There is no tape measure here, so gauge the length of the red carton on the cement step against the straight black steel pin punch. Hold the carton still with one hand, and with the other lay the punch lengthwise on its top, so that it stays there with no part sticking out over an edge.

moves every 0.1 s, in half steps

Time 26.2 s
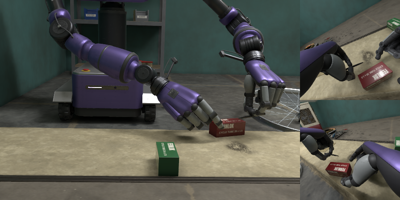C512 R568588568572566522532497405065t526517718i526640719m511576629r483570615l463568604e400502632 L609579567489599487468509594000t529431696i532407698m511421609r483425598l461427589e627487728

R512508505t501508500i501495500m500500498r500500499l501500499 L443484537507488499500
R509508505t500503500i500505500m500500502r500500502l501500502 L438494541506488498500
R509506505m500500502 L441496539506488498500
R507504505l500500501 L452498530507492499500e473528496
R503502503500502500500 L468498518506496501500e490514488
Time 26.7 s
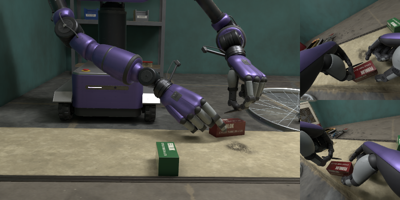C512 R571590569572566522532497405060t526522718i526642719m511576630r483570615l463569604e405501634 L596577576493599488457507590000t529431696i532407698m511421609r483425598l461427589e616497736

L484500508
hold
hold
hold
hold
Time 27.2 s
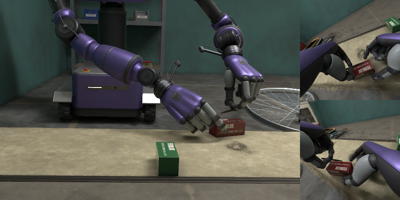C512 R571590569572566522531497405061t526522718i526642719m511576630r483570615l463568604e405501635 L594577577492599490457506590000t529431696i532407698m511421609r483425598l461427589e616497735

hold
Rt500508500i500492500
Rt500512500i500488500
Rt500512500i500488500
Rt500511500i500488500
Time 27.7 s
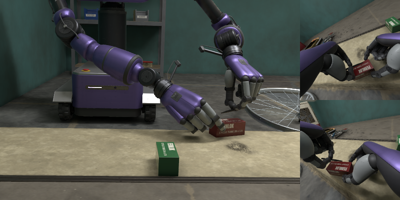C512 R571591569572566522531497405045t526532718i527632720m511576630r483570615l463568604e405501635 L594577577492599490457505590000t529431696i532407698m511421609r483425598l461427589e617497735

Rt500510500i500488500
Rt500510500i500488500
Rt500510500i500494500
Rt500502499i500497499
Rt500504498i500494498m500500497r500500497l501500497
